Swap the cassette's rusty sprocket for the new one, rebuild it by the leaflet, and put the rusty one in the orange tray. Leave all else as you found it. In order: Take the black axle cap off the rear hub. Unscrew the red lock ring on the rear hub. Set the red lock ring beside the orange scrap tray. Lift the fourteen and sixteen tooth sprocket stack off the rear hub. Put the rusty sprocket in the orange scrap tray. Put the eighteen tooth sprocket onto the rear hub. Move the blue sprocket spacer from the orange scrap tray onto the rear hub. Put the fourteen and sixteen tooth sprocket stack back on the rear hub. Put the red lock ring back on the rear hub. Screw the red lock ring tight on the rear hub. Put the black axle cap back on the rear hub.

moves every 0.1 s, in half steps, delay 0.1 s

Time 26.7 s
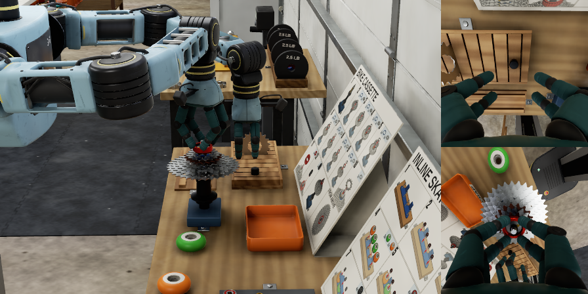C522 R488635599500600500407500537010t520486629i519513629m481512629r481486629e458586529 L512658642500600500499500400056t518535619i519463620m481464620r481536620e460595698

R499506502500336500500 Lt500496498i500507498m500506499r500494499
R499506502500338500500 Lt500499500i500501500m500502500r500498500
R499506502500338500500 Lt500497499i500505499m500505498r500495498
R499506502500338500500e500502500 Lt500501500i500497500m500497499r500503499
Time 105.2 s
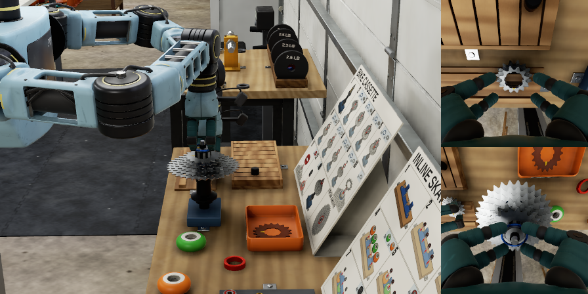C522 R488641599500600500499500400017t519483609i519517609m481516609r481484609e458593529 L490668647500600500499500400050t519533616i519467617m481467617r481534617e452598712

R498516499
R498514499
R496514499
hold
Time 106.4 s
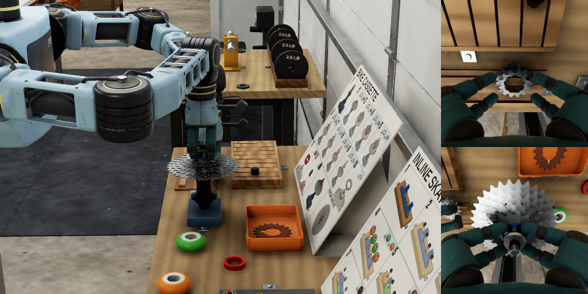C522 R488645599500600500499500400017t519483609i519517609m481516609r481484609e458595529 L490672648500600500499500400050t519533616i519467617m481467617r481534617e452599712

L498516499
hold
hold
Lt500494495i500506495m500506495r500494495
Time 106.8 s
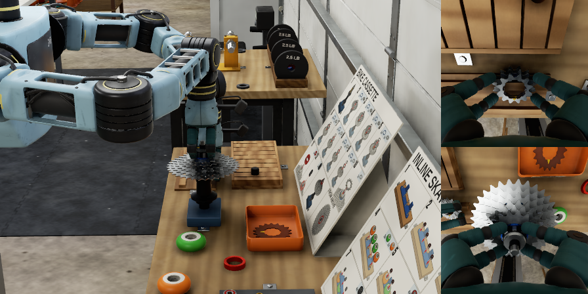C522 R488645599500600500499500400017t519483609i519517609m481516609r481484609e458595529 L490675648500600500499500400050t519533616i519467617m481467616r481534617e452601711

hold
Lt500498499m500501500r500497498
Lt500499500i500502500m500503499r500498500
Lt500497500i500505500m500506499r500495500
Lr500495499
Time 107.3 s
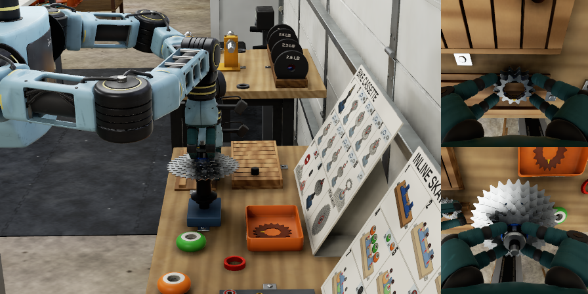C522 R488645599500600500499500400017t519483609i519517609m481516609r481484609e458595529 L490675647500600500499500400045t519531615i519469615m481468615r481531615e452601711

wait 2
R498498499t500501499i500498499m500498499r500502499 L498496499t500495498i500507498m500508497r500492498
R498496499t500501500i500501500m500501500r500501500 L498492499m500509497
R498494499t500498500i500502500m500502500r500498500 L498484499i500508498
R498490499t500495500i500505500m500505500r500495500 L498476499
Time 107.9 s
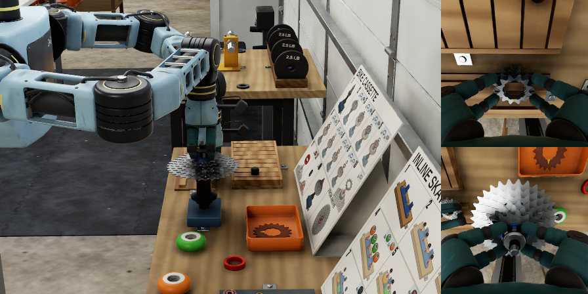C522 R488645599500600500499500400017t519483609i519517609m481516609r481484609e458595529 L490675647500600500499500400045t519531615i519469615m481468615r481531615e452601711

R498482499t500494500i500506500m500506500r500493500 L496468499
R498470499 L496462499
R498450499 L497458497
R499434498500498500500i500501500 L498456493
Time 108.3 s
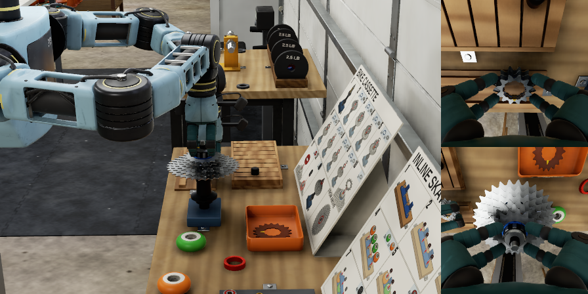C522 R488643599500600500499500400028t519478609i519522609m481522609r481478609e458594529 L490670647500600500499500400045t519531615i519470615m481469615r481532615e451599712

R502438484500490500500 L497456487
R507454467500478500500 L497456482
R516474436500458500500 L498456479
R522492411500440500500 L498456477
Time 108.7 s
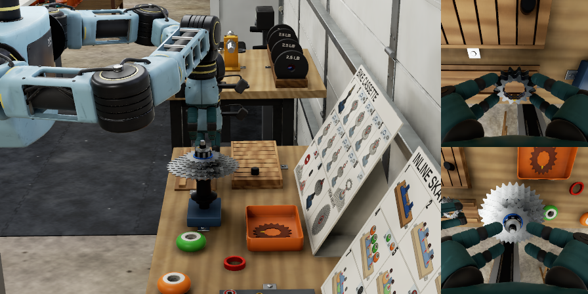C522 R489633598500600500503500400029t519477609i519523609m481523609r481477609e458590528 L490664646500600500499500400045t519531615i519470615m481469615r481532615e452597712

R528510390500426500500 L499456475
R531528380500416500500 L498456477
R531548378500410500500 L496456476
R530564382500408500500 L496456476
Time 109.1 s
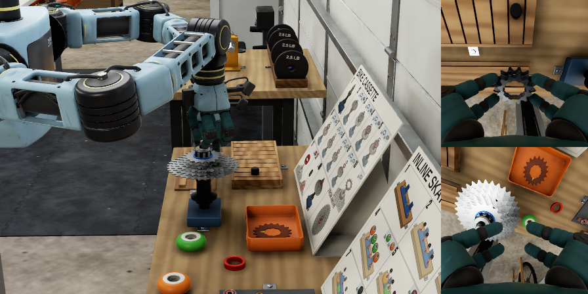C522 R493634582500600500539501408029t519477609i519523609m481523609r481477609e453591518 L490657642500600500499500400045t519531615i519470615m481469615r481532615e453594709

R529576386498408499500 L497456474
R529580388499408498500 L497456472
R528580390499410498500 L496456468
R527578395499414498500 L497456466
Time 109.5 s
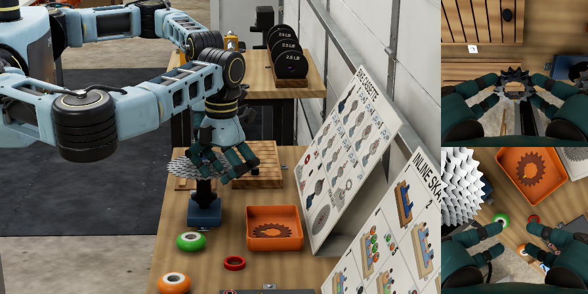C522 R498645563499600501579501439029t519477609i519523609m481523609r481477609e445596508 L490650638500600500499500400045t519531615i519470615m481469615r481532615e455591707

R521576417498430499500 L495456459
R514576442498450499500 L496456455
R507566469500472500500 L495456449e519474453
R502550486 L495456443
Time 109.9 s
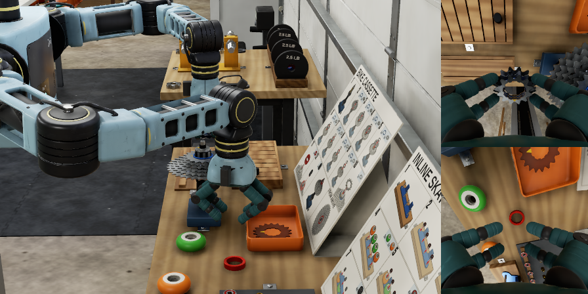C522 R502658548499600500597501476029t519477609i519523609m481523609r481477609e440600504 L489643632500600500499500400045t519531615i519470615m481469615r481532615e458589702

R499528498 L496458432
L495458420
R498504501 L494466403
L493474390
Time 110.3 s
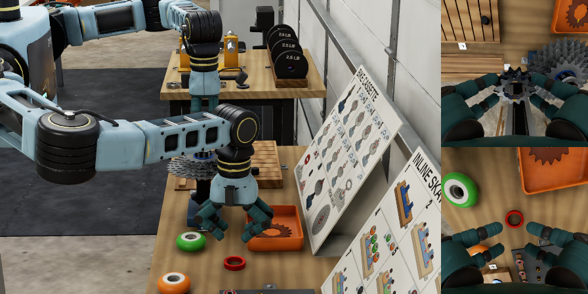C522 R503664547499600500598501481029t519477609i519523609m481523609r481477609e440602504 L489636622500600501499500400045t519531615i519470615m481469615r481532615e461585692

L494484395
L494494409
L495506434
L495514459
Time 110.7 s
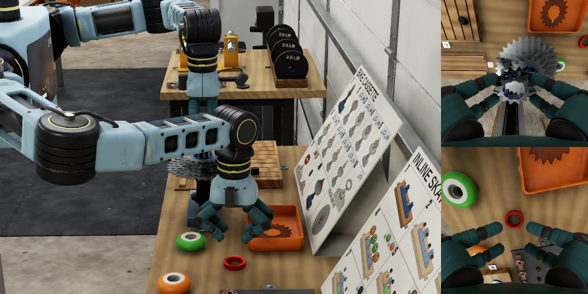C522 R503665546500600500598500481029t519477609i519523609m481523609r481477609e440602504 L489633605500600501499501400045t519531615i519470615m481469615r481532615e464583677

L497522481
L496524493
L499524498
L498520499
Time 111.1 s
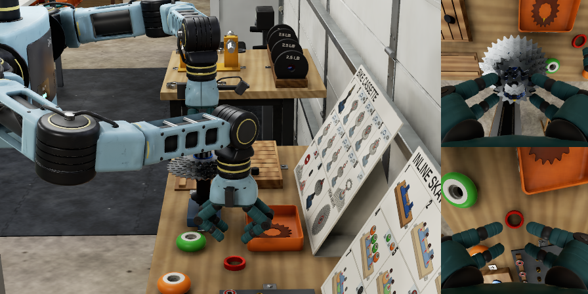C522 R503665547500600500598500481029t519477609i519523609m481523609r481477609e440602504 L488635599500600501499501400045t519531615i519470615m481469615r481532615e464584672

L498514501
hold
hold
hold
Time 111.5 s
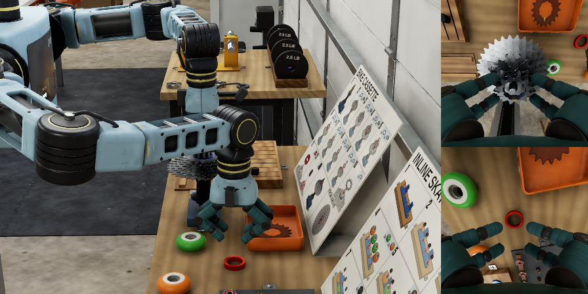C522 R503665547500600500598500481029t519477609i519523609m481523609r481477609e440602504 L488639599500600500499500400045t519531615i519470615m481468615r481532615e464585671

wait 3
R497498503 L496498505
R496496505
hold
hold
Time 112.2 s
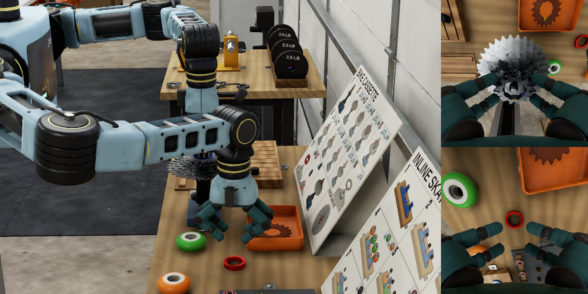C522 R503665547500600500598500481029t519477609i519523609m481523609r481477609e440602504 L488639599500600500499500400045t519531615i519470615m481468615r481532615e464585672

R499498502
hold
hold
L499502504
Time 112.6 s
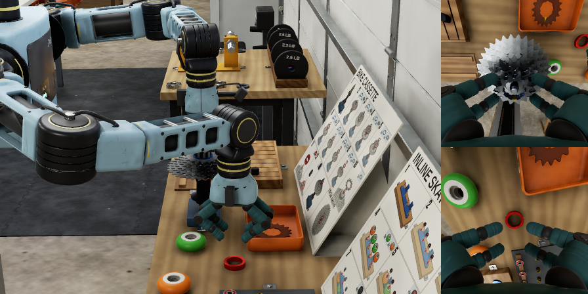C522 R503665547500600500598500481029t519477609i519523609m481523609r481477609e440602504 L488639599500600500499500400045t519531615i519470615m481468615r481532615e464585672

L499506504
L499510504
L498512501
L498510501
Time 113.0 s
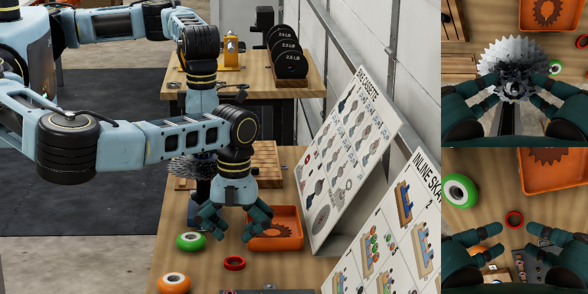C522 R503665547500600500598500481029t519477609i519523609m481523609r481477609e440602504 L488640599500600500499500400045t519531615i519470615m481468615r481532615e464586672

L498508501
hold
hold
hold
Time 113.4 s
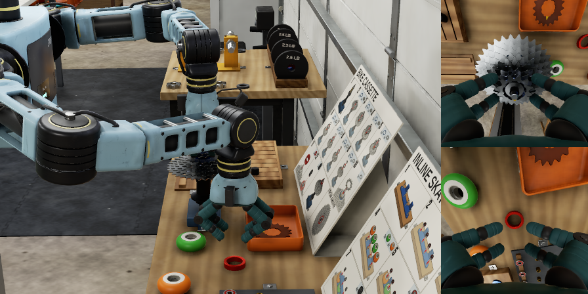C522 R503665547500600500598500481029t519477609i519523609m481523609r481477609e440602504 L488641599500600500499500400045t519531615i519470615m481468615r481532615e464587672

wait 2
L498502501
L498504501
L497506503500502500500
L497506503
L497508503
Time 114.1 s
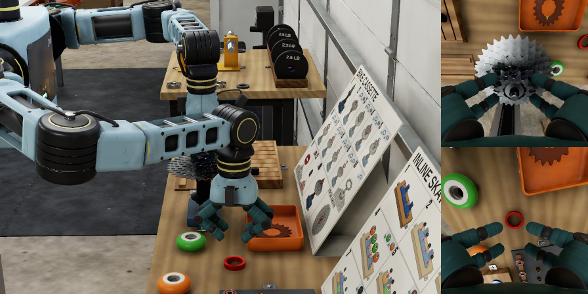C522 R503665547500600500598500481029t519477609i519523609m481523609r481477609e440602504 L488642599500600500499500400045t519531615i519470615m481468615r481532615e464587672

L498508501
hold
hold
Rt500499501r500500501
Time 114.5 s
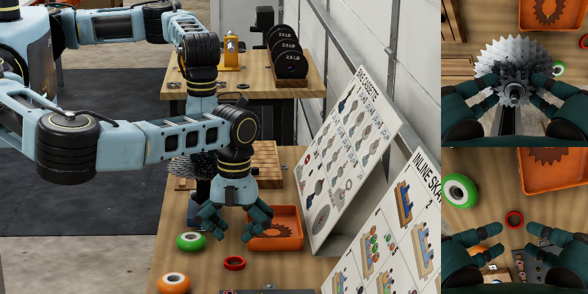C522 R503664547500600500598500481029t519477609i519523609m481523609r481477609e440602504 L488643599500600500498500400045t519531615i519470615m481468615r481532615e464588672

Rt500495507i500505507m500505507r500495507
Rt500482518i500518518m500518518r500482518
Rt500469521i500533522m500534522r500467522
Rt500465515i500534516m500534516r500466516
Ri500528507m500529507r500472507
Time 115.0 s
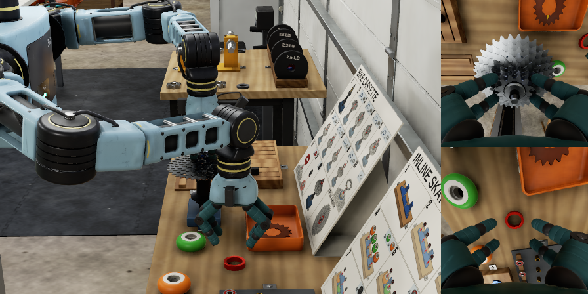C522 R503665547500600500598500481049t519467621i519532620m481532620r481468620e440602504 L488643599500600500498500400045t519531615i519470615m481468615r481532615e464588672

Ri500516501m500516501
Rt500494500
hold
Rt500504500i500494500m500494500r500506500 Lt500496499i500505498m500507497r500494498
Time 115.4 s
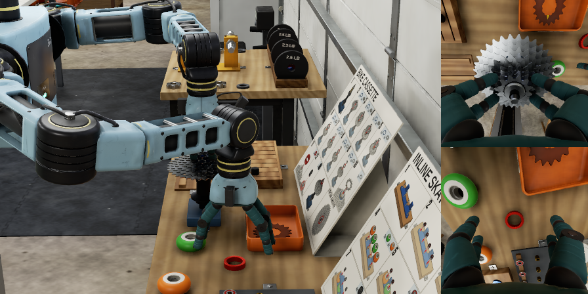C522 R503665547500600500598500481111t519435632i519566631m481566631r481435631e440602504 L488643599500600500498500400045t519531615i519470615m481468615r481532615e464588672

Rt500512500i500488500m500488500r500512500 L497500503t500499500i500502500m500503500r500498500
L497498503t500502501i500498501m500498501r500502501
Rt500510499i500489499m500490499r500510499 L499494504t500504503i500496503m500496503r500504503
Rt500510499i500489499m500490499r500510499 L498492501
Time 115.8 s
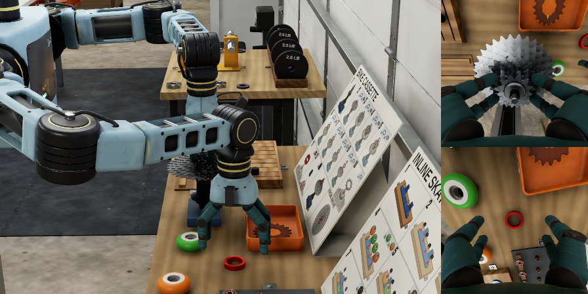C522 R503665547500600500598500481096t519444632i519556632m481557632r481444632e440602504 L488643599500600500498500400045t519531615i519469615m481468615r481532615e464588672

Rt500510500i500489500m500489500r500511500 L498484501
Rt500511500i500488500m500488500r500512500 L498472501
Rt500512500i500487500m500488500r500512500 L499452504
Rt500511500i500488500m500488500r500512500 L500440506
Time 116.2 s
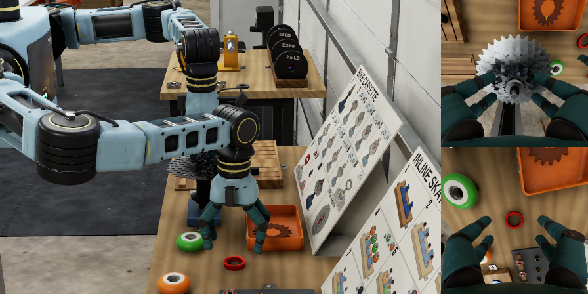C522 R503665547500600500598500481069t519457631i519543631m481544631r481457631e440602504 L488640599500600500498500400053t519535618i519466618m481464618r481536618e464587672

Rt500512500i500488500m500488500r500512500 L508446523i500499500
Rt500510500i500489500m500488500r500512500 L519464543t500501500
Rt500503499i500495499m500495499r500505499 L536484572
Rt500504500i500496500m500496500r500504500 L548502596
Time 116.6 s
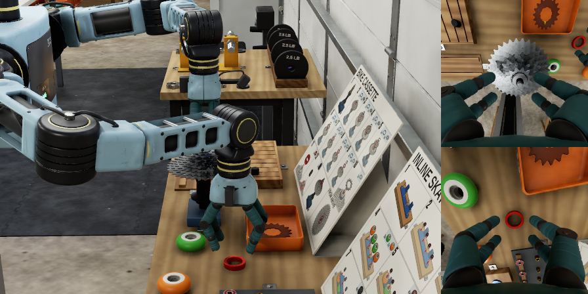C522 R503664547500600500598500481042t519471631i519530631m481531631r481470631e440602504 L490632603500600500498500400054t519535618i519465618m481464618r481536618e464583674

Rt500503499i500497499m500497499r500503499 L557524611
Rt500507499i500492499m500492499r500509499 L561544616500498500500
Rt500501500i500498500m500498500r500503500 L560562614
Rt500504499i500493499m500493499r500507499 L559572611
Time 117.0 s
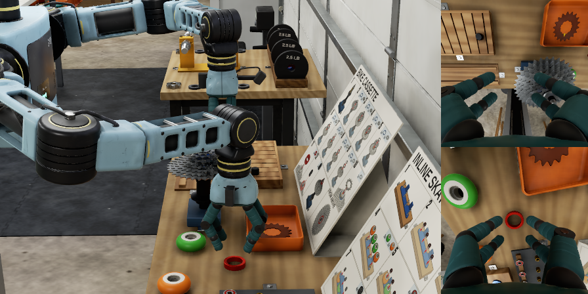C522 R503664547500600500598500481036t519474630i519526630m481527630r481474631e440602504 L498635618500600500498500400054t519535618i519465618m481464618r481536618e463585686

Rt500498501i500503501m500502501r500497501 L556576607
L553578602
Ri500504501 L542576582
L527576559
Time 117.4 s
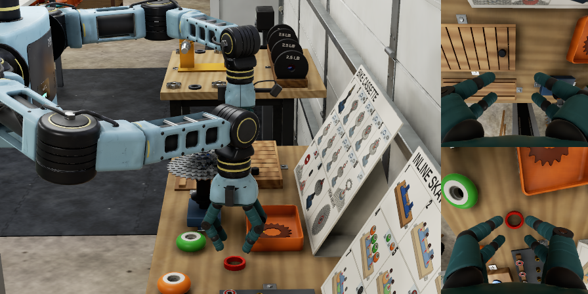C522 R503664547500600500598500481034t519474631i519525631m481525631r481475631e440602504 L509649636499600500499500400054t519535618i519465618m481464618r481536618e460591695

L514564533
L504550516
L500530506
hold
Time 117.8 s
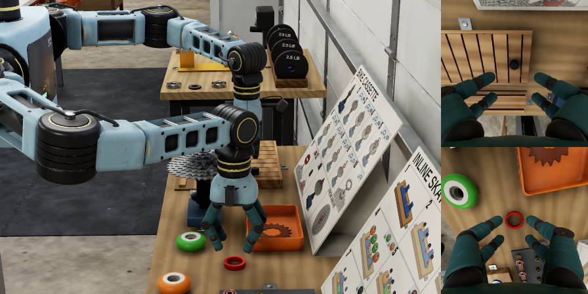C522 R503664547500600500598500481036t519474631i519526631m481526631r481474631e440602504 L512658642499600500499500400054t519535618i519465618m481464618r481536618e459595698

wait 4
L498498499
hold
hold
L498498499t500502501i500498501m500499501r500501501
Lt500509507i500491507m500492507r500508507
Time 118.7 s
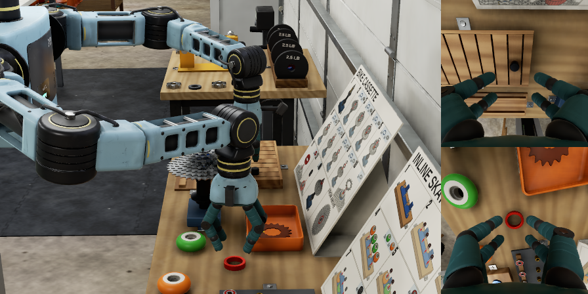C522 R503664547500600500598500481036t519474631i519526631m481526631r481474631e440602504 L512660642500600500499500400054t519535618i519465618m481464618r481536618e459596698

Lt500520512i500480512m500481512r500519512
Lt500523512i500475512m500475512r500525512
Lt500519507i500478507m500478507r500522507
Li500486503m500485503r500515503
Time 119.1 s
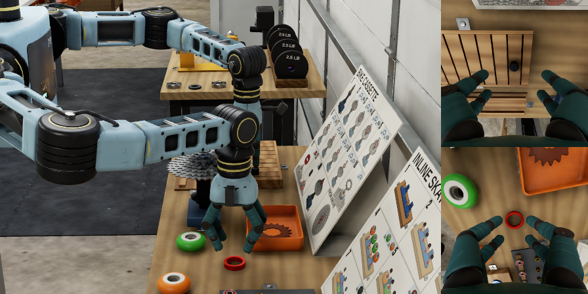C522 R503664547500600500598500481036t519474631i519526631m481526631r481474631e440602504 L512660642500600500499500400089t519553629i519448628m481449629r481551629e459596698

Lt500506500m500493500r500507500
Li500497500
hold
R498506501 Lt500501500
R496516501
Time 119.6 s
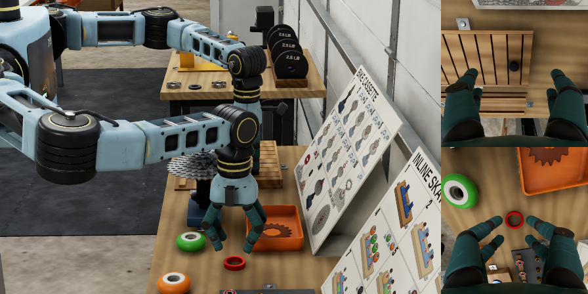C522 R503664547500600500598500481036t519474631i519526631m481526631r481474631e440602504 L512660642500600500499500400112t519565631i519434631m481434631r481566631e459596698

R496530501
R496540501
R498544499
R498542501
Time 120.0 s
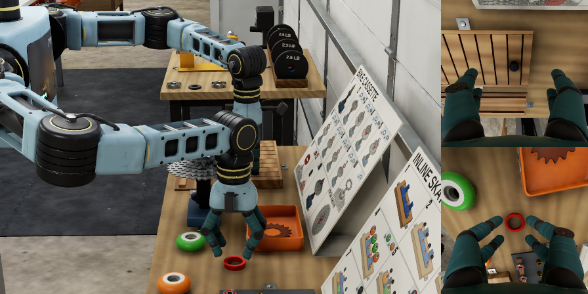C522 R503668547500600500598500481036t519474631i519526631m481526631r481474631e440603504 L512660642500600500499500400112t519566631i519434631m481434631r481566631e459596698

R498530501
hold
hold
hold
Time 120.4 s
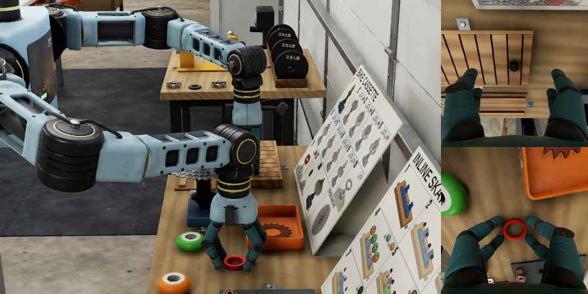C522 R503674547500600500598500481036t519474631i519526631m481526631r481474631e440605505 L512660642500600500499500400112t519566631i519434631m481434631r481566631e459596698

Rt500505500i500495500m500495500r500505500
hold
Rt500505500i500495500r500505500
Rt500505500i500495500m500495500r500505500
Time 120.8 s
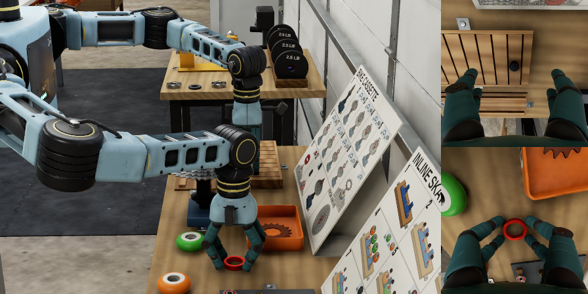C522 R503674547500600500598500481030t519477631i519524631m481525631r481476631e440605505 L512660642500600500499500400112t519566631i519434631m481434631r481566631e459596698

Rt500505500i500495500m500495500r500505500
R498502499i500495500m500495500r500505500
Rt500501500i500499500m500498500r500502500
Rt500504499i500494498m500493498r500507498
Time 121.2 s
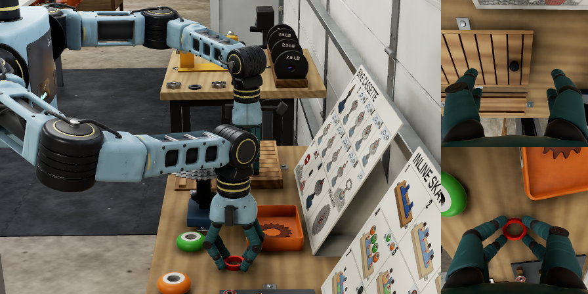C522 R503674547500600500598500481021t519482631i519519631m481521631r481480631e440605505 L512660642500600500499500400112t519566631i519434631m481434631r481566631e459596698

R498500499t500508497i500489496m500488496r500512496 Lt500494500i500506500m500506500r500494500
R498492499t500509496i500486494m500485494r500515494 Lt500488500i500512500m500512500r500488500
R498476501500498500500i500487495m500487495 Lt500488500i500512500m500512500r500488500
R496452507500496500500 Lt500489500i500511500m500511500r500489500
